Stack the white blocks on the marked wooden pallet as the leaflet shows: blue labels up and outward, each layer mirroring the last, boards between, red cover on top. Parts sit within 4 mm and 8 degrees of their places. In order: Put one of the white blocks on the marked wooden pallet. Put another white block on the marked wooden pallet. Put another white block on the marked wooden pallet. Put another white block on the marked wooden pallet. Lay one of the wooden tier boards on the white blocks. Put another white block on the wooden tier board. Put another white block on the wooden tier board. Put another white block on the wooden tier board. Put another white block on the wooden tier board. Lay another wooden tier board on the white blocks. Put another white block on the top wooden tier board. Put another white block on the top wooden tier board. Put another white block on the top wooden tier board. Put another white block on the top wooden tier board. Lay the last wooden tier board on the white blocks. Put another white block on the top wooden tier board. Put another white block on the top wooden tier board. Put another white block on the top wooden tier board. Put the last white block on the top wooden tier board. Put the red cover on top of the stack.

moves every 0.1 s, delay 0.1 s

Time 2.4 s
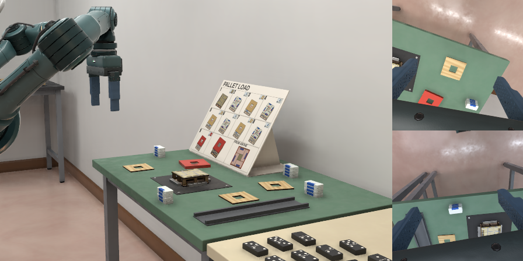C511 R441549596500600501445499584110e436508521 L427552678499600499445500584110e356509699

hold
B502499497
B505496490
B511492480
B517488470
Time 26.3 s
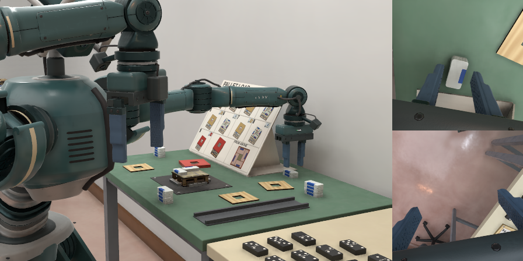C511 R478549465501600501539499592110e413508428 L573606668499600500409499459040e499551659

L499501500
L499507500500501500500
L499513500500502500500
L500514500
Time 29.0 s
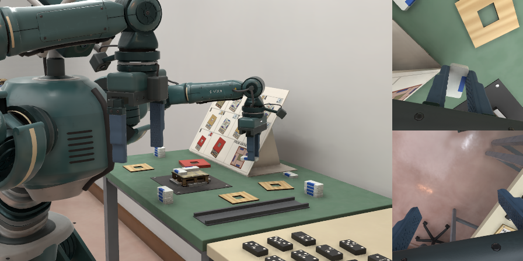C511 R478549465501600501539499592110e413508428 L538598659500600500460500408025e468552674

L439500484499465501500
L438504483499465501500
L440506483499465501500
L444508485499466501500e447506492
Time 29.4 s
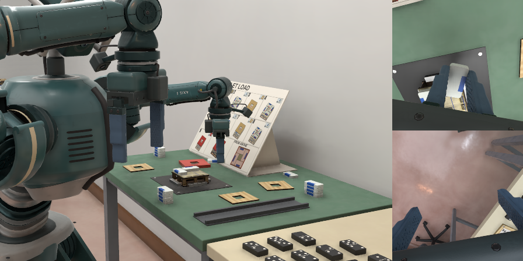C511 R478549465501600501539499592110e413508428 L513599651500600500509500400025e445554675

L455508488499471501500e456507491
L471506492499480501500
L485503496500489501500
hold
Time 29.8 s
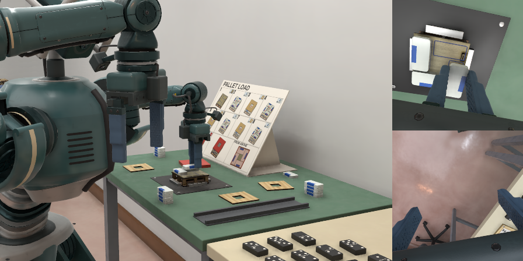C511 R478549465501600501539499592110e413509428 L497601647500600500544500410025e427556672

hold
hold
L499506499
L497511498500499500500
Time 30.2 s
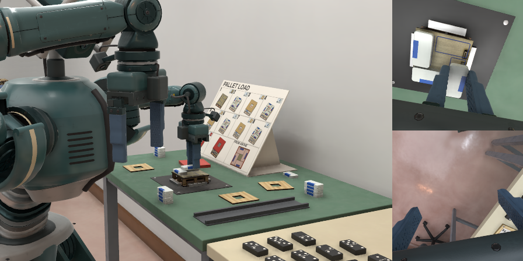C511 R478549465501600501539499592110e413508428 L496602647500600500545500411025e426556671

L497512499
L499510501
L501507502
L501506502
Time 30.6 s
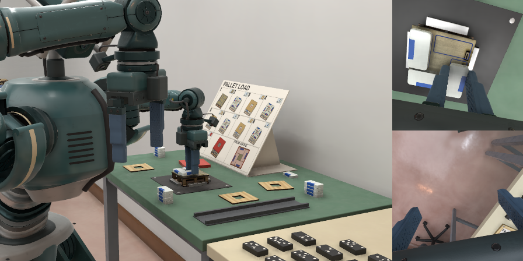C511 R478549465501600501539499592110e413508428 L495605646499600500546500411025e425556671

hold
L501506502
hold
hold
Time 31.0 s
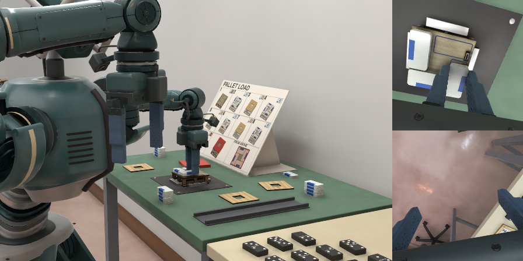C511 R478550465501600501539499592110e413508428 L495605647499600500546501411025e425555671

hold
hold
hold
hold
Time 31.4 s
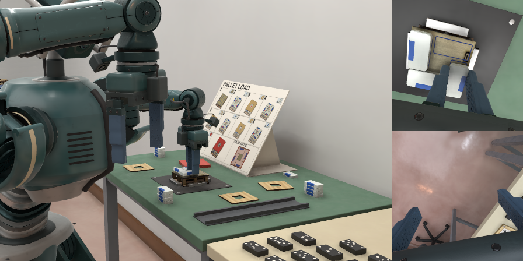C511 R478550465501600501539499592110e413508428 L495605647499600500546501411025e425555671

L500506501499500500500
hold
hold
L499506501
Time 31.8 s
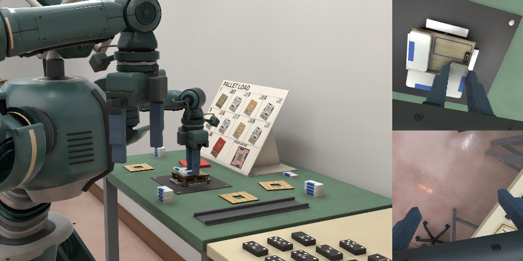C511 R478549465501600501539499592110e413508428 L496605647499600500546501411025e426555671

hold
hold
L499504501
L499502501
L499500501e498504499
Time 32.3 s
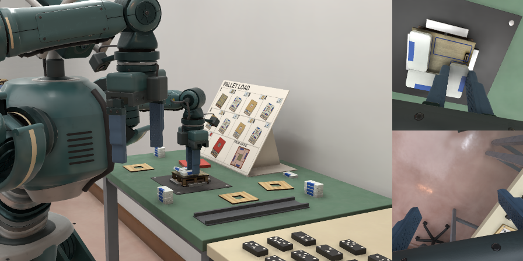C511 R478549465501600501539499592110e413508428 L496605647499600500546500411025e425555671

L499497501
L499493500
L500490500
L500493500
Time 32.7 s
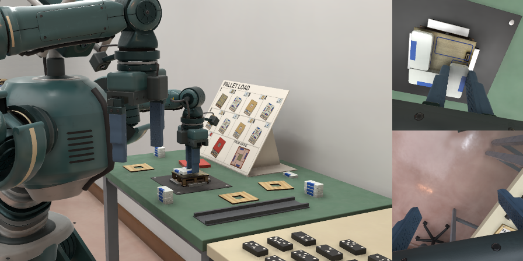C511 R478549465501600501539499592110e413508428 L495604647499600499546500411025e425556671

hold
L500500500
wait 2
L502503501
L504507501500501500500
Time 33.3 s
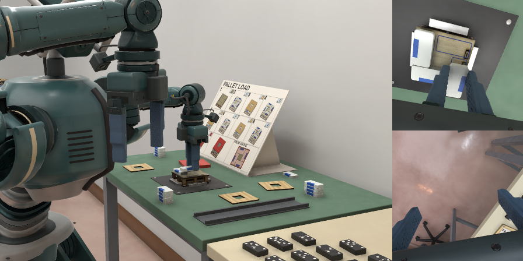C511 R478549465501600501539499592110e413508428 L496603647499600500546500411025e425556671

L503509501
L500509500
L499507500
L499505500
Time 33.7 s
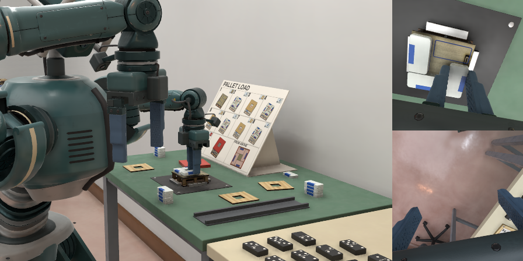C511 R478549465501600501539499592110e413508428 L496606647499600500545500411025e426556671

hold
hold
L500501500500500500515
hold
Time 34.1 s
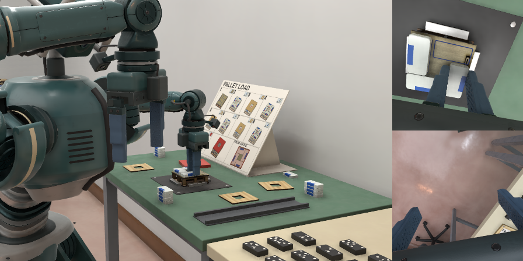C511 R478549465501600501539499592110e413508428 L496607647499600500545500411025e425556671

hold
hold
L500499500
L500494500
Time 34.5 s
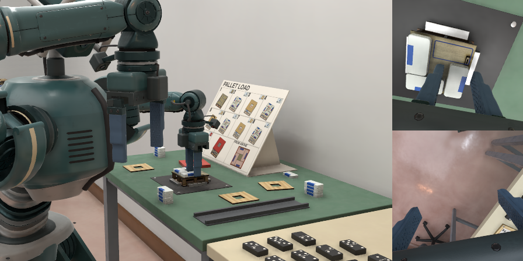C511 R478549465501600501539499592110e413508428 L496607647499600500545500411040e425556671

L501488500500501500500e501501501
L505486501500504500500e508502502
L513486503500509500500e514501505
L529488507500519500500e531497508
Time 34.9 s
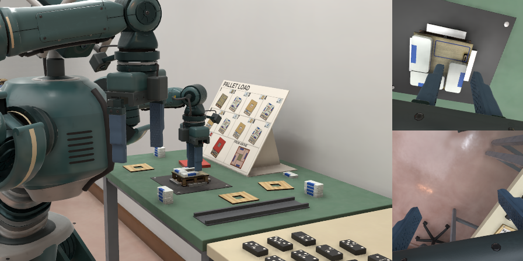C511 R478549465501600501539499592110e413508428 L497602648499600500542500409040e426556672

L545491511500528500500e544495510
L556494514500533500500e555495508
L560497515500535500500
L561499516501535500500
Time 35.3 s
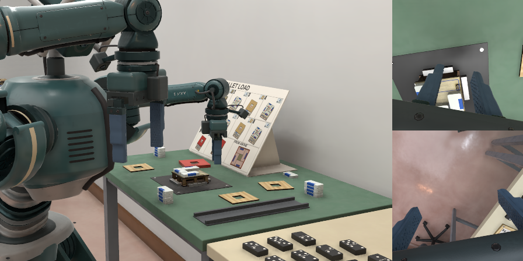C511 R478549465501600501539499592110e413508428 L516599653499600499503499400040e443554675

L561501516501535499500
L560505516500535499500
L561508516500535499500
L561512515501535499500
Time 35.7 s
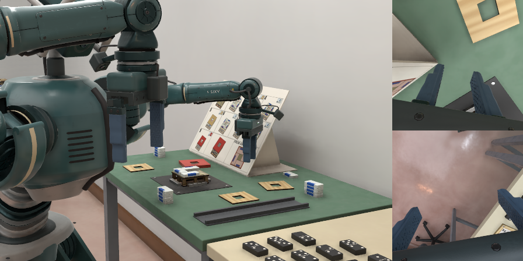C511 R478549465501600501539499592110e413508428 L541600660498600499454498411040e466552674

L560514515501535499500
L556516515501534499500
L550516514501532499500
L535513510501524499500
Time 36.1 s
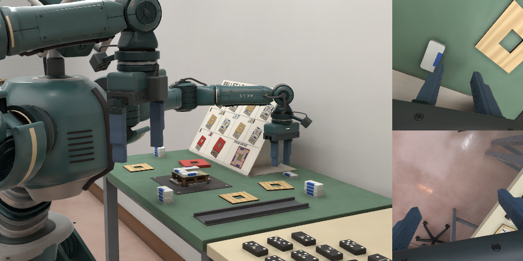C511 R478549465501600501539499592110e413508428 L565606666498600499417498444040e489551666

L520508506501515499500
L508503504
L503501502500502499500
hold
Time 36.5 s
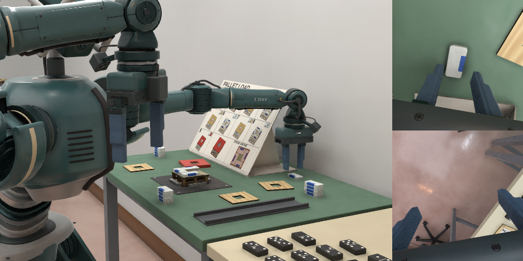C511 R478549465501600501539499592110e413508428 L573608668499600500408499461040e499552659

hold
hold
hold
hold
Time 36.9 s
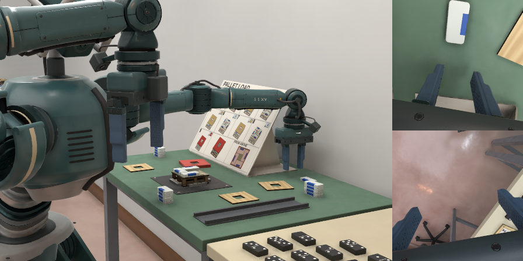C511 R478549465501600501539499592110e413508428 L573609668499600500408499461040e499552659

hold
hold
L503500496
L506500491
L514500480
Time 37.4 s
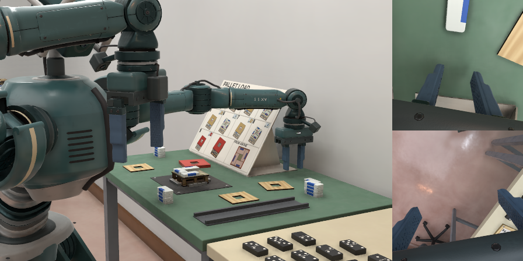C511 R478549465501600501539499592110e413508428 L573609668499600500408499461040e499552659

L520500470
Re499500500 L524500464e524497477
L523500466
L517499476
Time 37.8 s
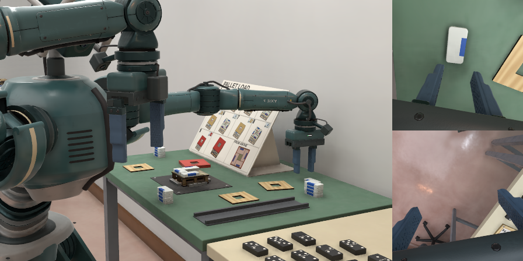C511 R478549465501600501539499592110e413508428 L581609657499600500408499461040e507551652

L509500486
L504500495
hold
hold
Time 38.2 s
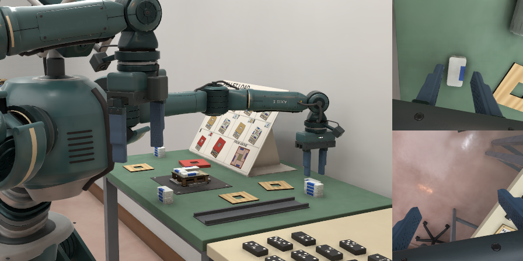C511 R478549465501600501539499592110e413508428 L586608650499600500408499461040e512551647

hold
L501508499500496500500
L502515498500491500500
L502515497500492500500
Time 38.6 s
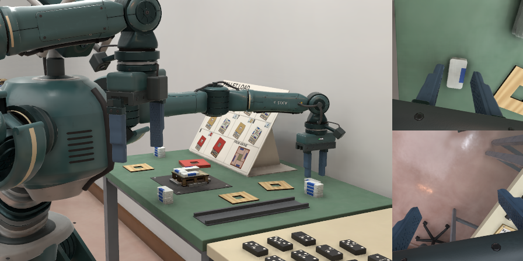C511 R478549465501600501539499592110e413508428 L586611650499600500410499457040e512551646

L501511499500496500500
L500506500
hold
hold
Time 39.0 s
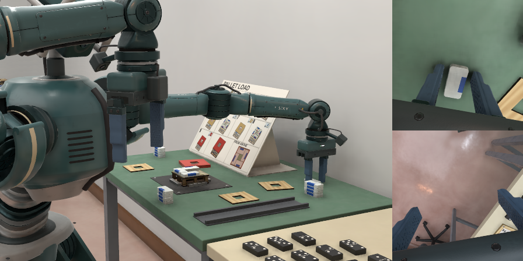C511 R478549465501600501539499592110e413508428 L587615649499600500412499452040e513553645

hold
L500500500500500500476
hold
hold
hold
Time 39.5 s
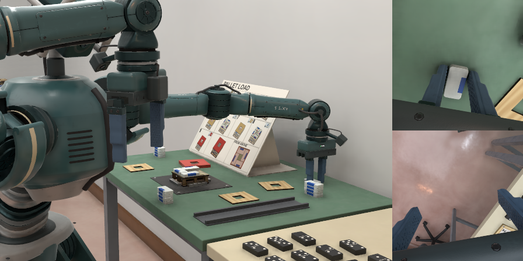C511 R478549465501600501539499592110e413508428 L587615649499600500412499452027e512553645

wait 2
L500499500
L500494500
L499488500500499500500
L496484501500494500500
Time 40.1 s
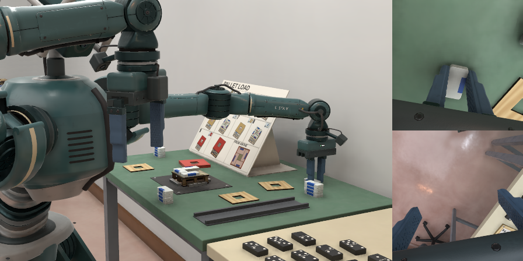C511 R478549465501600501539499592110e413508428 L587614649499600500412499452025e512553645

L490484502500486500500
L477485502500472500500
L463486503500459500500
L454487505500452500500
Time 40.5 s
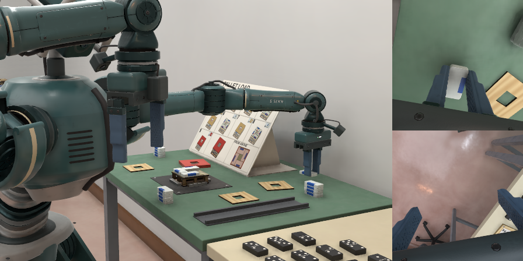C511 R478549465501600501539499592110e413508428 L582607649500600500424500435025e507551651

L450487505499450501500
L450488505499449501500
L449490505499449501500
L448492505500449501500
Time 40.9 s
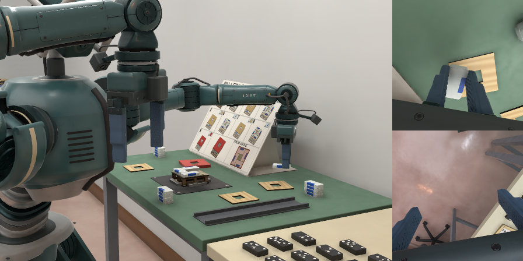C511 R478549465501600501539499592110e413508428 L562602651500600500485500401025e489550666

L448494505500450501500e454504518
Re500502500 L449496505499450501500e454507515
L448497505499449501500e453508511
L448499504499449501500e452508508
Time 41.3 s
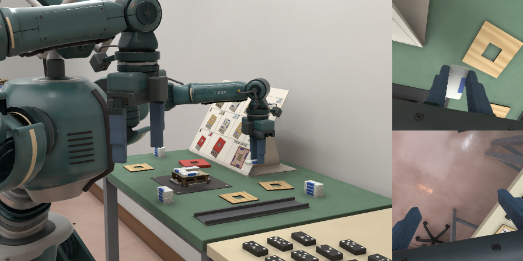C511 R478549465501600501539499592110e413509428 L541599653500600500554500416025e469552673

L447501504500449501500
L448503505500449501500
L448504506500449501500e448506498
L451505505499450500500e449506494
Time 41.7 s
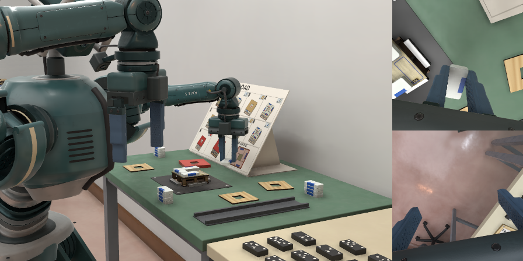C511 R478549465501600501539499592110e413508428 L517599655500600500599501483025e443555675

L455506504499453500500e453506491
L468504503499466501500e468504492
L483503502500479501500
L493502501500490501500
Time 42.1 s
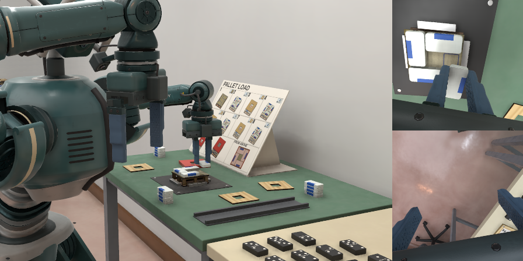C511 R478549465501600501539499592110e413508428 L501601656500600500592500540025e428557672

L497501500
L499500500500499500500
hold
hold
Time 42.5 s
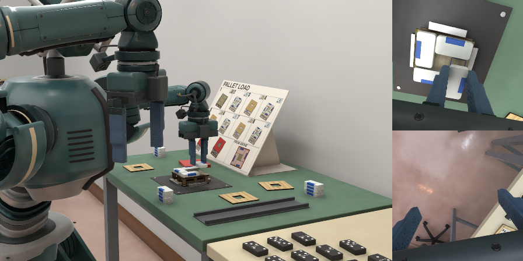C511 R478549465501600501539499592110e413508428 L500601656499600500589501545025e427557672

L501506501
L502511502
L501512502
L499510500
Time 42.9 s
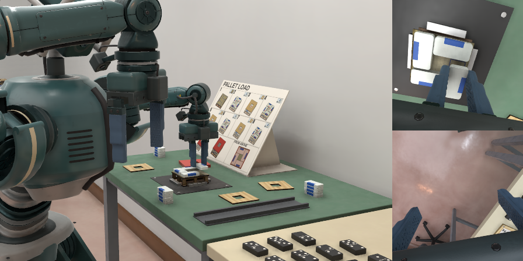C511 R478549465501600501539499592110e413508428 L500604656499600500589501545025e427557672

L498507499
L499505499
L500502500
hold
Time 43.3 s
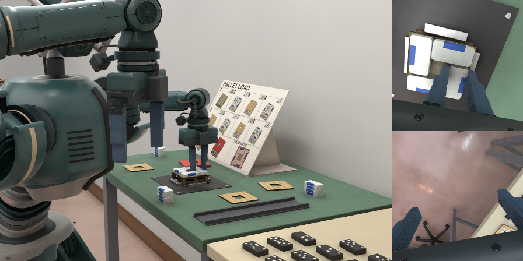C511 R478549465501600501539499592110e413508428 L499607656499600500589501545025e427557671

hold
L500500500500499500515
hold
L500500500500500500500
hold
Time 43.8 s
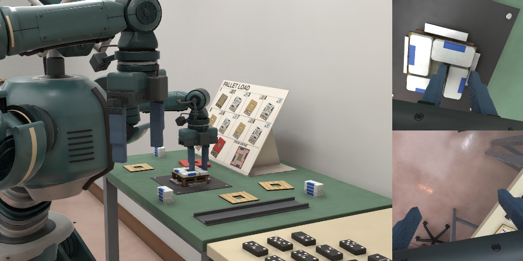C511 R478549465501600501539499592110e413508428 L499607656499600500589501546036e427557672

L500497500
L500492500
L503488499
L507487497500501500500e510501503
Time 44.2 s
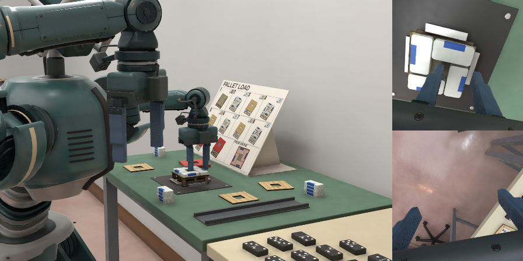C511 R478549465501600501539499592110e413508428 L499605656499600500589501546040e427557672

L520490494500503500500e525502506
L536496489500506500500
L549502485500507500500
L555505482500507500500e562494505
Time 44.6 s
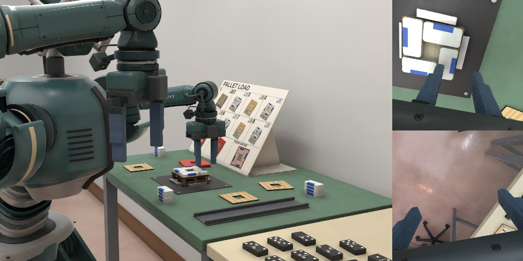C511 R478549465501600501539499592110e413508428 L510602653499600500591501540040e443555675

L557506482500507500500e563495500
L557508482500508500500e560494495
L555510483500508499500e555493491
L553512483500507499500
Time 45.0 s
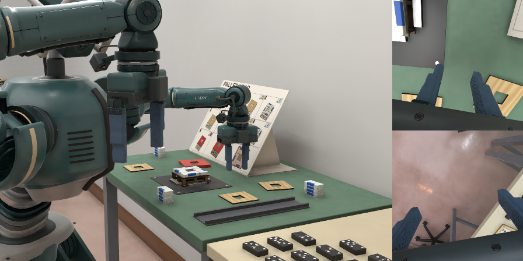C511 R478549465501600501539499592110e413508428 L531604647498600500595502532040e462554675

L542510487500505499500
L527507492500504499500
L512504497
L504501499
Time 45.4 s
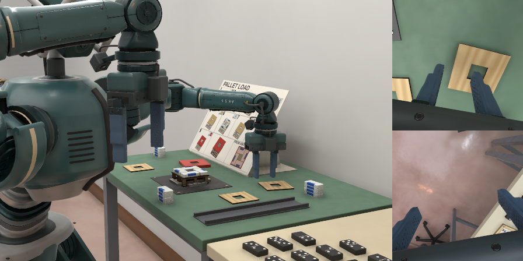C511 R478549465501600501539499592110e413508428 L549608642499600500597501524040e480551670

L501500500500501500500
hold
L500500500500500500500
hold
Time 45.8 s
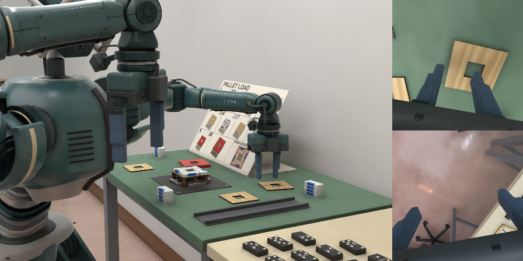C511 R478549465501600501539499592110e413508428 L550609641499600500597501523040e481551670

hold
L500505500
L500510499
L500513499
L500512499
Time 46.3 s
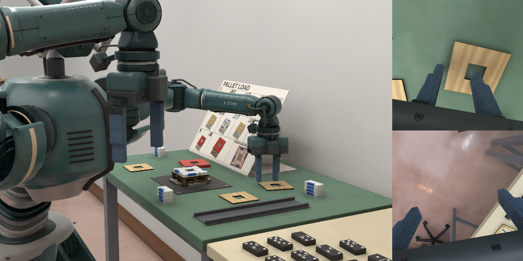C511 R478549465501600501539499592110e413508428 L550611641499600500597501523040e481551670

L500509500
L500506500
L500503500
hold
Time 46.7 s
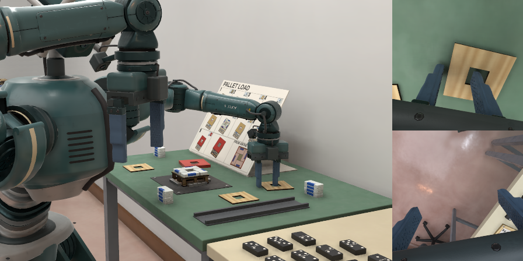C511 R478549465501600501539499592110e413508428 L550615641499600500597501523040e481552670

hold
L500500500500500500477
hold
hold
hold
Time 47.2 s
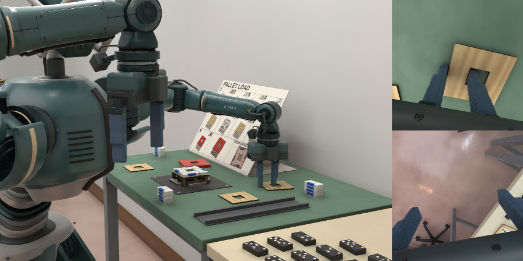C511 R478549465501600501539499592110e413508428 L550615641499600500597501523027e481552670

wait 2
L500499500
L500494500
L500488500
L495484501500499500500
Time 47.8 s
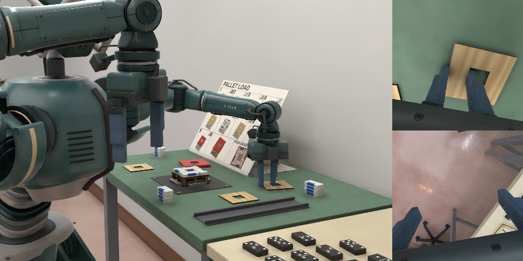C511 R478549465501600501539499592110e413508428 L550614641499600500597501523026e481552670

L489483502500498500500
L474482504500497500500
L460481507500495500500e463505511
L448481509500494500500e451508513
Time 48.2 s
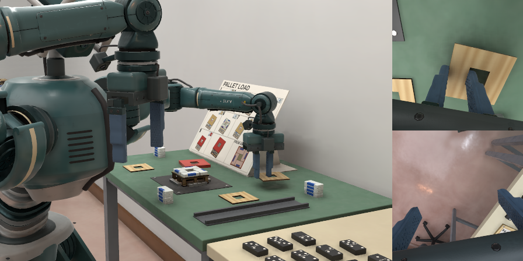C511 R478549465501600501539499592110e413508428 L545607642499600500597501525026e476551671

L445484509500494501500e449509510
L443488509500494501500e446509506
L442491509499494501500e442508502
L440495509499494501500e438498497
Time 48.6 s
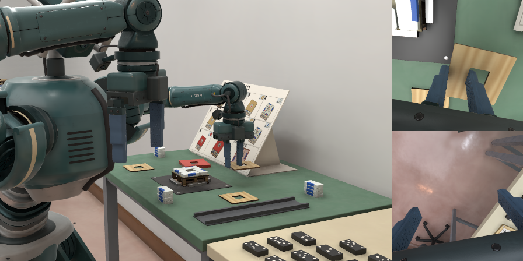C511 R478549465501600501539499592110e413508428 L522600645500600500594500534026e455555676

L441500509500494501500e435495492
L443504509500494501500e435497486
L449506508500494501500e440504482
L464506506500496501500e459505484
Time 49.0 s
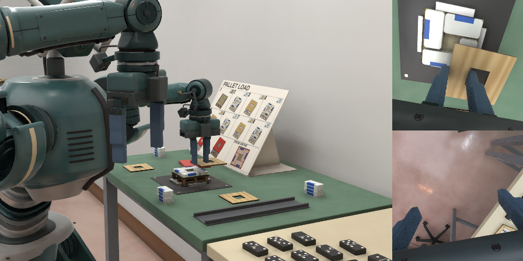C511 R478550465501600501539499592110e413508428 L498599648500600500591500542026e428555672

L480504503500498501500e479503490
L492502501e492500496
L497501500
hold
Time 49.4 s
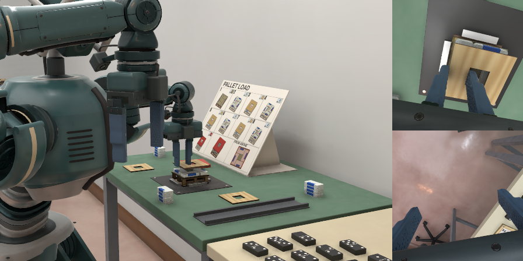C511 R478549465501600501539499592110e413508428 L488601650499600500589501545026e416556667

hold
hold
L500505501
L499509501
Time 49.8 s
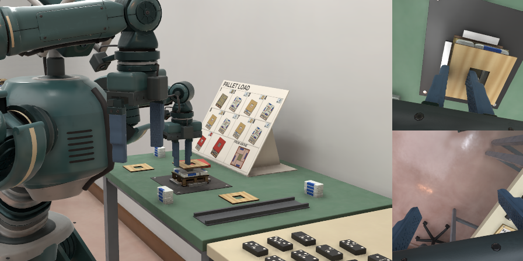C511 R478549465501600501539499592110e413508428 L487601650499600500589501545026e416556667

L499509500
L500506500
L501504500
L500503500
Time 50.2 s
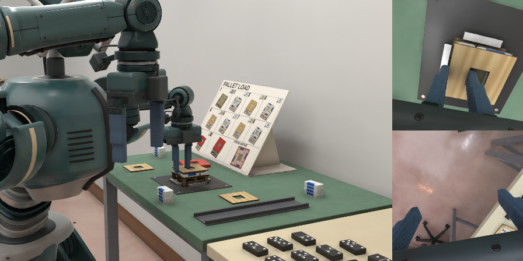C511 R478549465501600501539499592110e413508428 L487605650499600500589501545026e415556667

hold
L500500500
hold
hold
